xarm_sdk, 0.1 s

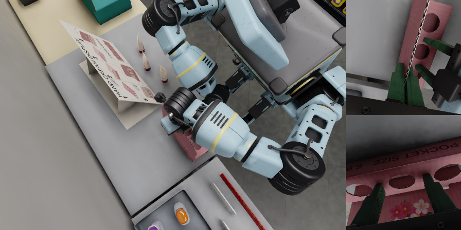R 444 61 60, 50 1 -87, -2 100 0, 58. L 492 59 162, 4 1 -100, -100 -2 -4, 1. Base. Camera 612 247 920, -16 -30 -94, -84 54 -3
right.set_servo_cartesian([444.1, 60.7, 60.4, -179.8, 30.1, -178.9])
right.set_gripper_position(446)
left.set_servo_cartesian([491.7, 58.8, 162.4, -177.7, 0.4, -89.1])
left.set_gripper_position(8)
base.move(0.0, 0.0, 0.0)

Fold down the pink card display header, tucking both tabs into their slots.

right.set_servo_cartesian([447.5, 59.5, 56.5, -179.2, 30.3, -179.1])
left.set_servo_cartesian([493.0, 58.7, 160.9, -179.1, 0.3, -89.1])
left.set_gripper_position(0)
base.move(0.0, -0.1, 0.0)
